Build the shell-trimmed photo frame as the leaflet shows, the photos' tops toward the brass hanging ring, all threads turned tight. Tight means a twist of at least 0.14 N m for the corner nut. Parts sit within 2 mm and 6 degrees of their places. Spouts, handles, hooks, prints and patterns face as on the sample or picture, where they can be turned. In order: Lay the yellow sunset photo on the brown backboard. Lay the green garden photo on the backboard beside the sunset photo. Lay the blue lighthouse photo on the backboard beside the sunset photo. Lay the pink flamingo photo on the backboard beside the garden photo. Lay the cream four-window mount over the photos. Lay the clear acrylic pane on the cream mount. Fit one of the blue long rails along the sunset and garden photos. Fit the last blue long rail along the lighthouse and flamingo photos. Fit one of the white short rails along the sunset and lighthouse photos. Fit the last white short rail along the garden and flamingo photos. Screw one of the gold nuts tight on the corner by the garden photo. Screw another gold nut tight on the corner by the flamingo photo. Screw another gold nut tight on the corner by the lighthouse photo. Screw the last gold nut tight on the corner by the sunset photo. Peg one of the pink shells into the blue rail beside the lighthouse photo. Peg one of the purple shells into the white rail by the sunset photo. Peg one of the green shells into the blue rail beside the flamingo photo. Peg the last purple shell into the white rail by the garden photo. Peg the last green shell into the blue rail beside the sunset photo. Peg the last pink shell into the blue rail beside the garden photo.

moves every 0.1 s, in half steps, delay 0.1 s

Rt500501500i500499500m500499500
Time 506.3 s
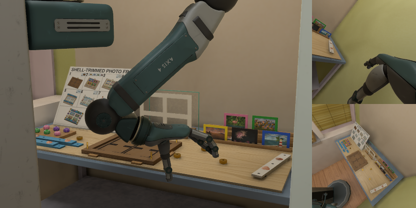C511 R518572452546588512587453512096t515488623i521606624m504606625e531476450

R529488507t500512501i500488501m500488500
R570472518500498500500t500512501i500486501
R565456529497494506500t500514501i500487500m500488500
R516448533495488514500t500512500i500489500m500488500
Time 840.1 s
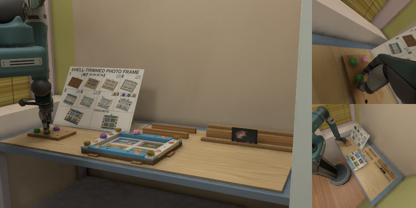C511 R377601643502600500489500599012t515526624i516563625m507543568e384461608

R501490499m500500497
R506468497
R532458491500508500500
R578466479500520500500t501506499i501494499m500501498
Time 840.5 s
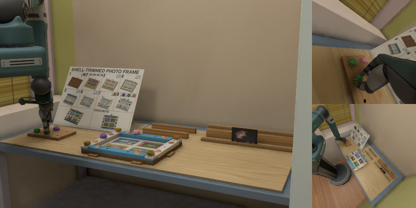C511 R378598643502600500489500599000t516534622i517555623m507543565e384458607

R615476471499528501500t500503500i500497500
R633480469497532500500t498495503i498507504m500500510
R638482466499534499500t499497503i499505504
R616484470500530500500t499500502i499503503
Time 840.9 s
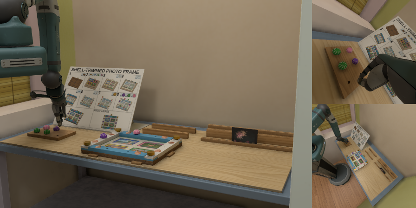C511 R401592637502600499510501600000t516537623i516554624m507543569e403451604

R564492483t500504500i501496500
Rt500506500i501494499
R506500500t500505500
Rt500504500
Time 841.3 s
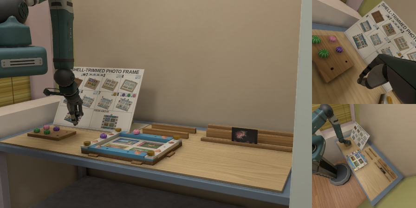C511 R412590634502600499520501598000t515539625i517552626m507544574e408450603

R500494500t500501500i500499500
R497476500t500494500i499506501
R485464502500496500500t500485500i499516501
R452474511500488500500t500481499i499520499
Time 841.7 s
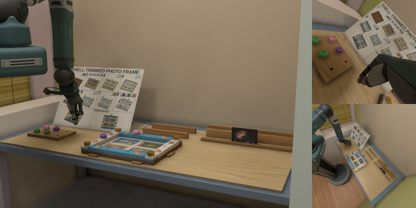C511 R412587634502600499520501598000t515537625i516555627m507544574e407446601

R417492520500478500500
R392510530500472500500
R381520530500470500500
R383526529501470501500
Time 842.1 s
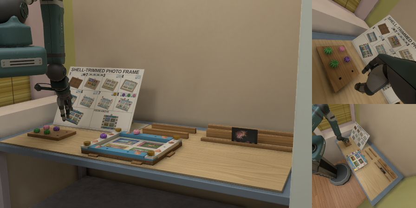C511 R398586638502600499507501600022t515521624i515573625m507544574e398445603

R399530522501476501500
R436536515501484501500
R471536506
R492522500
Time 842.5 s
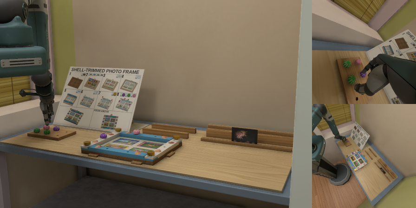C511 R378592643503600500490500599023t515520624i515574625m507544574e385452605

hold
hold
R499500499500500500500
R500504500
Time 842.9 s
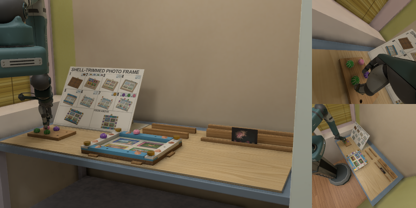C511 R377595643502600500489500599024t515520624i515574625m507544574e384455606

R500516500
R499526499
R499532499
R499528499
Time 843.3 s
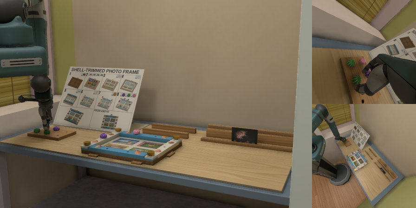C511 R377599643502600500489500599024t515520624i515574625m507544574e383459607

R500518497
hold
hold
Rt500502500i500498500
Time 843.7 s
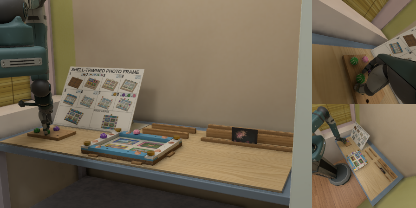C511 R377602643502600500489500599023t515521624i515573625m507544574e383461608

Rt500505500i500495500
hold
Ri500495500
Rt500503500i500495500
Ri500495500
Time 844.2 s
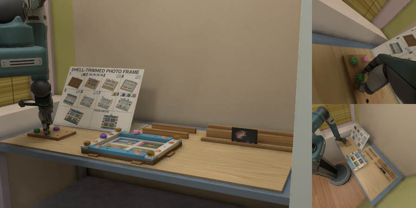C511 R377602643502600500489500599016t515525624i515568625m507544574e383461608

Rt500503501i500495500
Rt500502500i500496499
Rt501509498i502490497m500500498
Rt501516495i502484494m500500497
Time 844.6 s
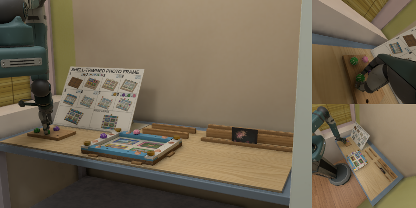C511 R377602643502600500489500599013t515526624i515565625m507544574e383461608

Rt501517495i502483495m500500497
Rt501518495i502482495m500500497
Rm500500497
Ri503482494m500500497
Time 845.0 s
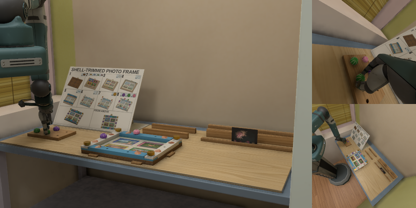C511 R377602643502600500489500599012t515527624i515565626m507544569e383461608

Rm500500497
hold
R504484498m500500497
R508462497500502500500
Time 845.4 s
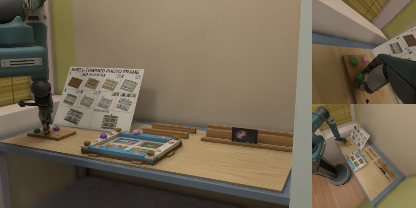C511 R377602643502600500489500599012t515527624i515564625m507544567e383461608

R542456489500510500500m500500497
R585466477500520500500
R620476471500530500500
R634480468500534500500m499501499
